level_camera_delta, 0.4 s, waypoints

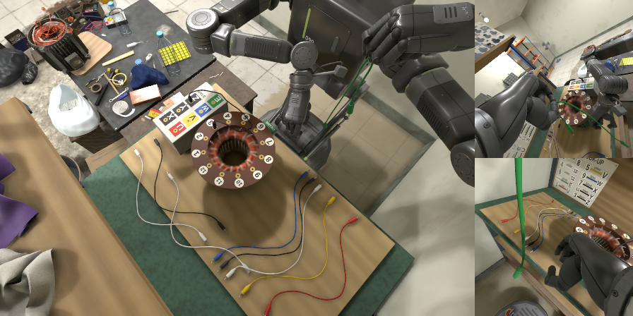R 190 678 361, 30 94 -16, -47 0 -88, 15, tips 17 26 106, 17 67 107, 6 44 74, -10 40 66, -22 39 59. L 227 338 317, -33 94 8, 92 34 -21, 0, tips 18 -40 106, 19 -51 107, 7 -45 63, -10 -43 56, -22 -42 51. Base. Camera 832, -2 93 37, 100 2 0

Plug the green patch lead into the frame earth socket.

R500500500500500500501t500500500i500500500m500500500r500500499l500500500 L499500501t501483488i504516488m500500500r500500500l501501500 B500500500
